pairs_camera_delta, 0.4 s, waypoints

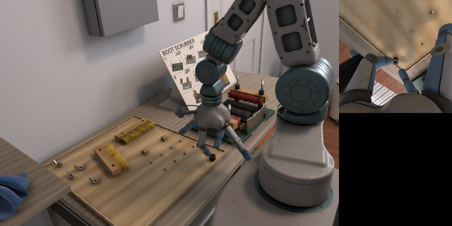R 136 109 889, 8 88 47, 66 -40 64, 30, tips 0 -24 157, 124 0 138, 0 24 158, -124 0 138. Base. Camera 584, -8 -88 -47

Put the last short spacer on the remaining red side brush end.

position x=+3 y=+25 z=+15 rotation rx=+0.7 ry=-0.1 rz=+0.0 grip=-1 thumb thumb_x=+0 thumb_y=+0 thumb_z=+0 index index_x=+1 index_y=+0 index_z=-1 middle middle_x=+0 middle_y=+0 middle_z=+0 ring ring_x=+0 ring_y=+0 ring_z=+0
